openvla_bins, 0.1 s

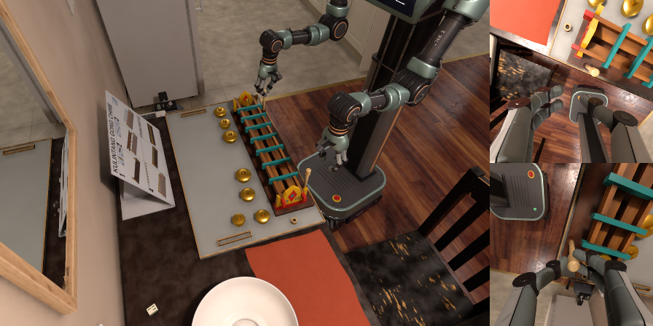R 89 -311 1415, -5 62 78, -79 46 -41, 6, tips 0 -12 145, 12 10 146, -12 13 146. L 276 -3 1079, 1 64 77, -61 -60 51, 24, tips 0 21 145, 12 -20 147, -12 -20 146. Base. Camera 1800, 0 -63 -77

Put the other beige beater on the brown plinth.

128 129 129 128 128 128 0 128 128 128 128 128 128 128 128 128 128 128 128 128 128 128 49 128 128 128 128 128 128 128 128 128 128 128 128
